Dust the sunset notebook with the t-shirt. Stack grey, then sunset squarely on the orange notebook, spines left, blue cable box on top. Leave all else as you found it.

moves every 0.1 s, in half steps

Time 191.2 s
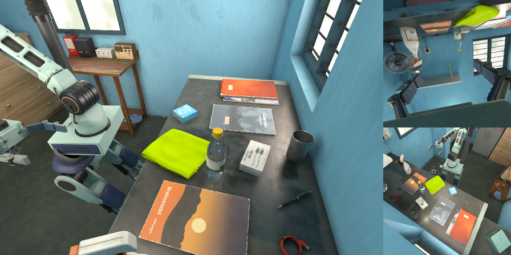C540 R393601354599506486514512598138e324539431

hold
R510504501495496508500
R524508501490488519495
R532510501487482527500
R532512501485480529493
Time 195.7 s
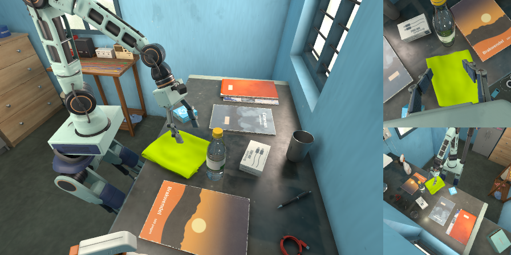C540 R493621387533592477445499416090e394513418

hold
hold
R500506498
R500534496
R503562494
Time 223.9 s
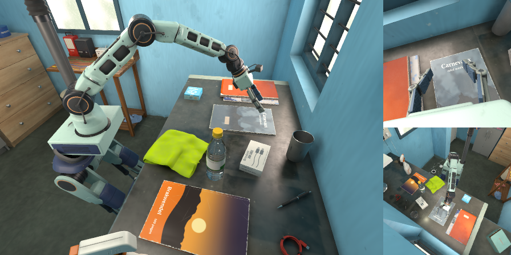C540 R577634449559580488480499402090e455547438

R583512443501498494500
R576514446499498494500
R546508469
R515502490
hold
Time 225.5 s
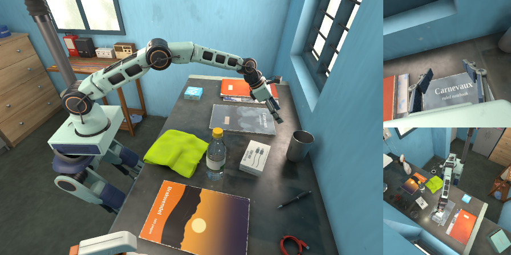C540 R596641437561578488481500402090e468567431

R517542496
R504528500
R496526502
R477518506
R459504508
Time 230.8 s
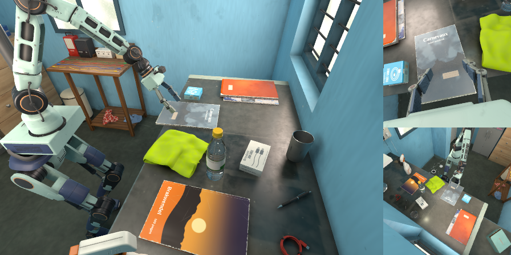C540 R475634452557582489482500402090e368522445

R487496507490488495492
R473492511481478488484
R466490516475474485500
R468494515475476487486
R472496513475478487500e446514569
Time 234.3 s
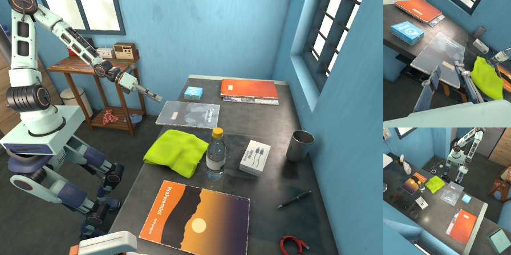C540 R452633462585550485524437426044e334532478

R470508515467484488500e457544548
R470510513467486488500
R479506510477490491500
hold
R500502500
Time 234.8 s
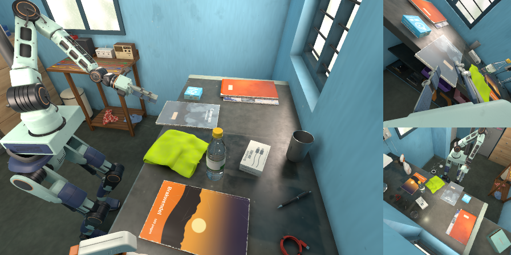C540 R447634464590541484525422443044e325542487

hold
hold
Re507492493
Re518482486
Re524478480
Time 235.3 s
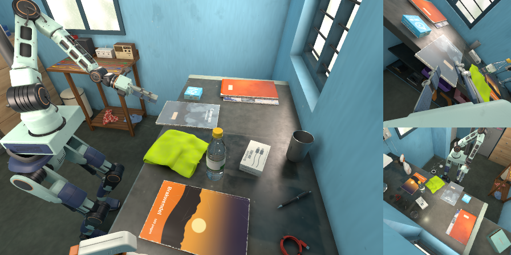C540 R447634465590541484525422443044e327540486

R500510500492500495500e513506507
R498522504479498490500e490558551
R495530506469498485500e476592574
R495534506467496484500e474604572
R496534502469494485500e475608562
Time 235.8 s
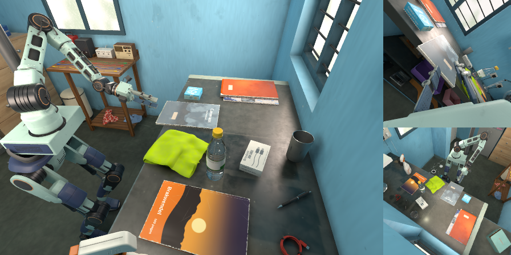C540 R446641465594526478517409462044e325556498

R496532502469494485500
R496534502469494485500e485600543
R498534500469494487497e497592532
R502536498467494486497e497598528
R508536499467494484495
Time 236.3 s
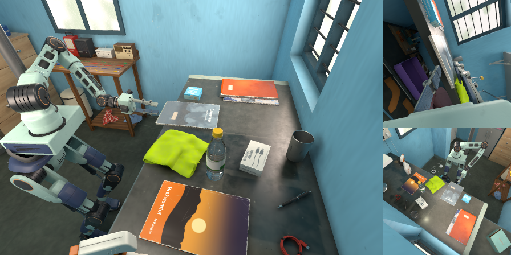C540 R446650465598505479504400492039e321584509

R523528496477496489500
R541516490490498495494
R549508489
R549504491
R533500493500500502500
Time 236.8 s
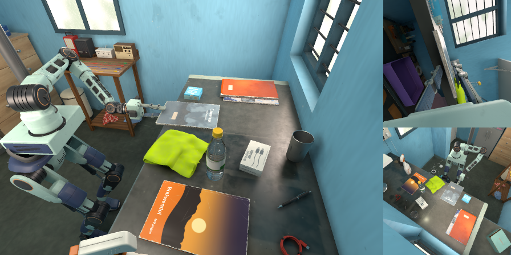C540 R457654463598500480500400500033e330598512

R514500498
hold
R500500500500500500468
R500500500
hold
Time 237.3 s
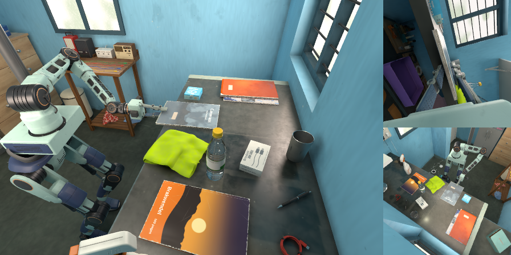C540 R458654463598500480500400500018e332598512

hold
hold
hold
hold
R500496500
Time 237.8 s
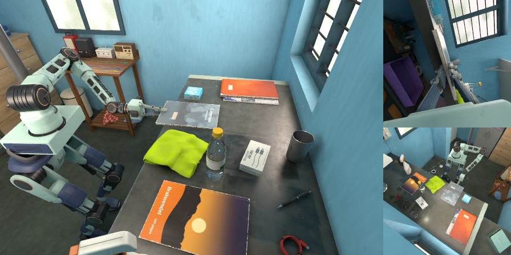C540 R458654463598500480500400500010e332598512

R500488500
R500474500
R498458500
R498440500
R500424500499500494500
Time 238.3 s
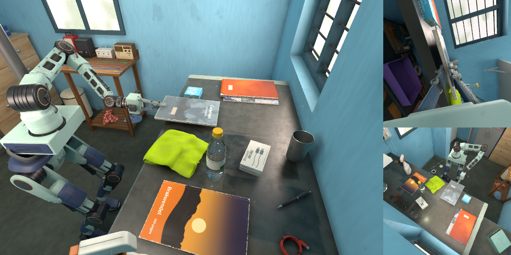C540 R458644463598503480503400500010e330589511

R502416500
R500416500e477452485
R500436498
hold
R502494500
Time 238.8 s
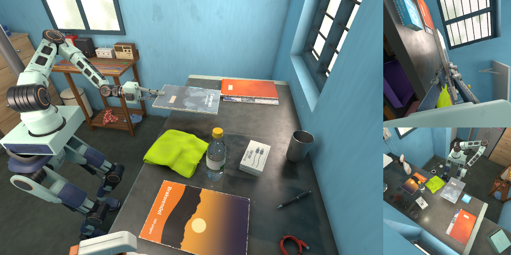C540 R458629463598502480502400500010e326575507

R500498502499500494500
hold
R500498500
R500470500
R500428500
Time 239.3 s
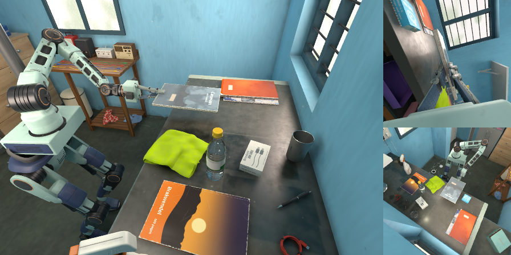C540 R458624463598502480502400500010e326574507

R498428498
R498466498
hold
hold
hold
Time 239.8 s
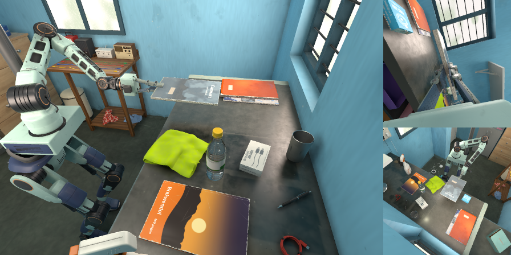C540 R458618463598501480501400500010e323566504

Re510494499
R500498500499500494500e523478494
Re526468487
Re517476490
Re513480491
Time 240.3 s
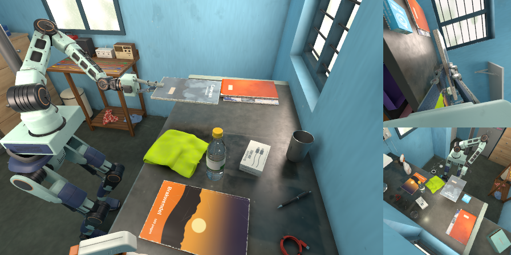C540 R458618463598500480500400500010e326562502

Re513482491
Re513482491
Re513482491
Re513482491
Re513482491 B502501500
Re513482491 B508503500
Re515482492 B518508500
Re515482492 B529513500
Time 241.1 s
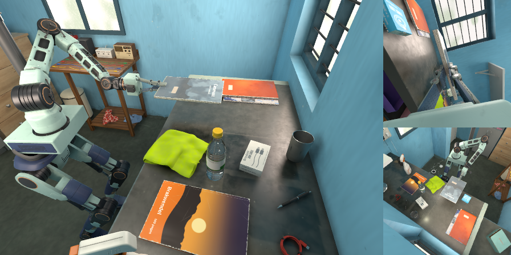C540 R463618465598500481500400500010e330562504

Re515482492 B538518500
Re515482492 B546522500
Re515482492 B552524500
Re515482492 B556526500
Re515482492 B558527500
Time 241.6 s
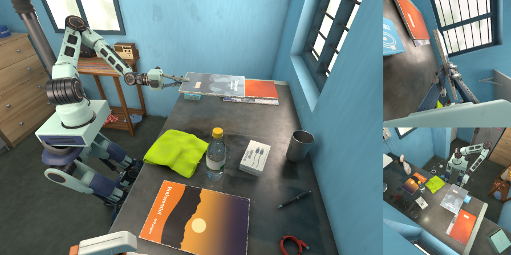C540 R492618476598501480501400500010e356562514

Re515482492 B557526499
Re513482491 B553524499
Re513482491 B549523500
Re513482491 B543520500
Re513482491 B535516500
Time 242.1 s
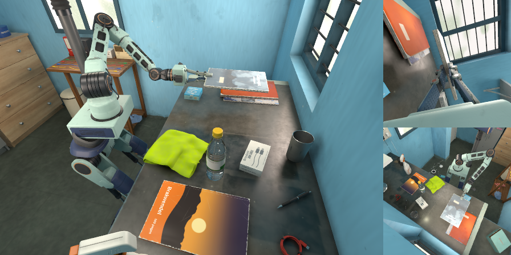C540 R520618487598500480501400500010e386562526

Re513482491 B525512500
Re513482491 B514507500
Re513482491
Re513482491
Re513482491
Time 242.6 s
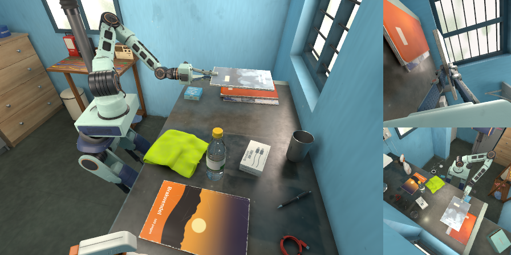C540 R525618489598500480500400500010e393562529

Re513482491
Re513482491
Re515482492
Re515482492
Re515482492
Re515482492
Re513482491
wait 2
R512502538
R526506575500498498500
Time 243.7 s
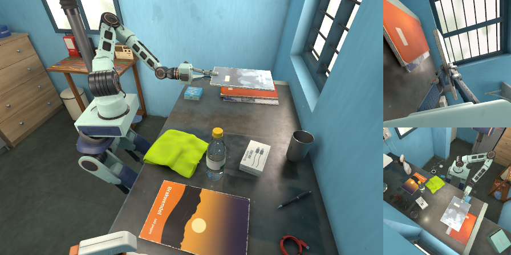C540 R525618490598500480500400500010e393564529

R530516594
R529522588498494496500
R527534583498494496500
R524536573500494498500
R515524546
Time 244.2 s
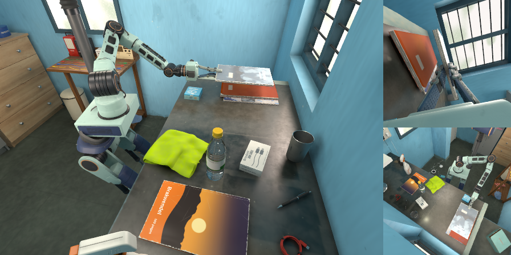C540 R534626515598501482501400500010e394573533

hold
hold
R498496500
R504498500
R530500499502500504500
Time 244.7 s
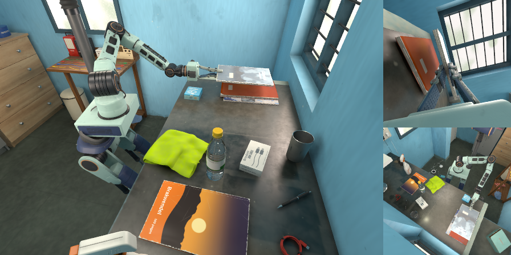C540 R535627517599502483502400500010e395574534

R555506496503500512500
R556516500501502512500
R537524508501502506500
R519524514500500502500e517516506
R507518511e505518507
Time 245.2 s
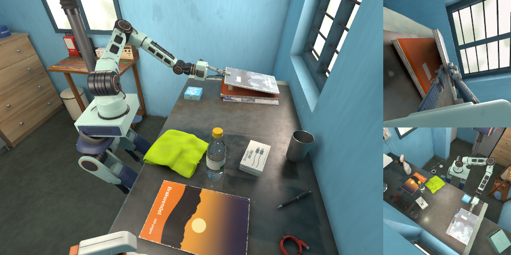C540 R546632518597514482514401498010e406572533

R499516506e499520508
R500518502500500500510e497520508
R500508498500500500509
R500496500500500500514
R500498500503500510500
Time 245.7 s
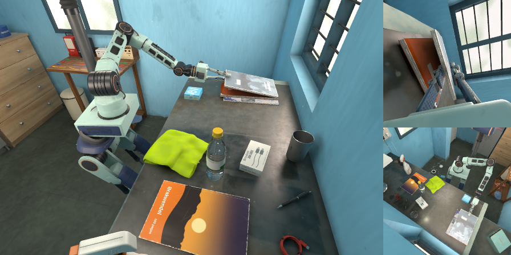C540 R547635519597515483515401498021e407574534

R500502498506500523509
R500506496505500531500
R502510498505500533504
R502510500505500531500
R504512498505500531500
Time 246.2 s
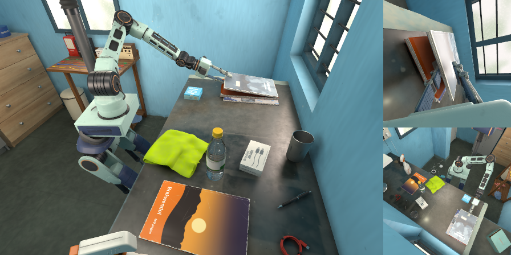C540 R547637519590541484540409493034e412559527

R504514498507500533503
R502510498507500531500
R490502503504498519500
R473498507
R463500510
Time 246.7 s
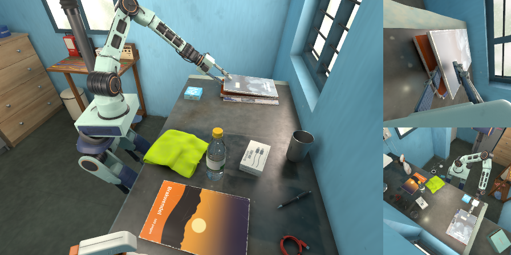C540 R545639519580559486558419490038e424542510

R463500506e472494503
R463498506e470494503
R463498506e472492499
R477500504e484496498
R494502501
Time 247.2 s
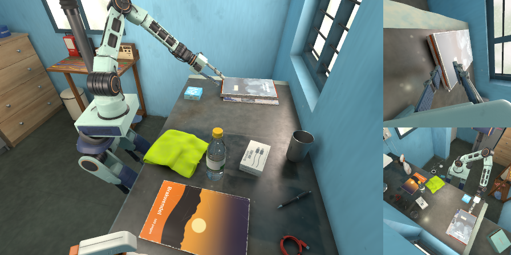C540 R536639521580559487558419490037e417540511

R500502500
hold
R498494500
R486460502
R475430503
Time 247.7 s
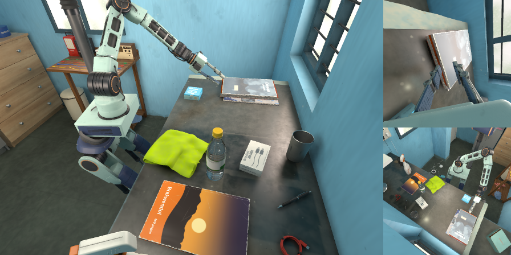C540 R535635521580559486558419490037e416537507

R482446500
hold
R502500502
hold
hold
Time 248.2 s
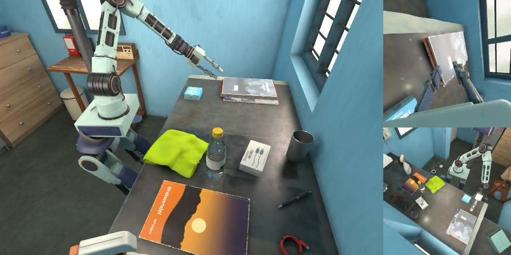C540 R532628521580559487558419490037e416532501

B500497500
B502492500
R500500498 B503487500
B504482500
B505477500
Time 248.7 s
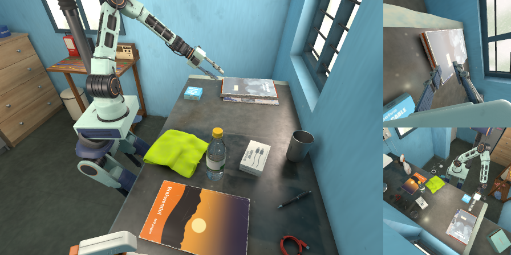C540 R533628516580559486558419490038e416532496

B506473500
B507469500
B507467499
B507466499
B508465500
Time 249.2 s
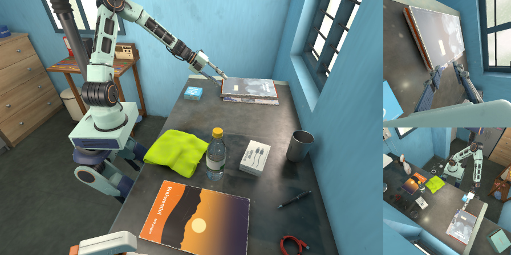C540 R536628501580559486558419490037e419532479

B508464500
B508465500
B507467500
B507469500
B506471500
